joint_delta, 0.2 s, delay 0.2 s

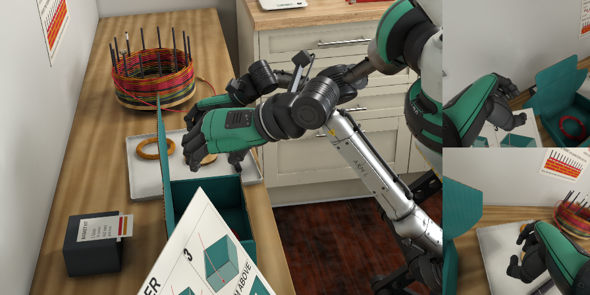R joints 39 39 -29 118 10 -88 81, 582 -211 121, 35 20 -91, 76 -63 16, 13, tips 17 27 107, 18 66 108, 6 43 74, -10 40 66, -21 39 60. L joints 61 49 -9 105 73 -82 24, 568 249 351, 20 -44 -88, -94 16 -30, 39, tips 15 -20 124, 21 -73 125, 4 -73 125, -12 -74 122, -27 -76 109. Torso joints 204. Base. Camera 607 1091 856, -5 -86 -51, -99 9 -6

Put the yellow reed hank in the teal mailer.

R476582561411561618433500t500500500m500500500r500500499l500500500 L502500499499500499500501t500501500i500500500m500500500r500500500l499500500 B500500500
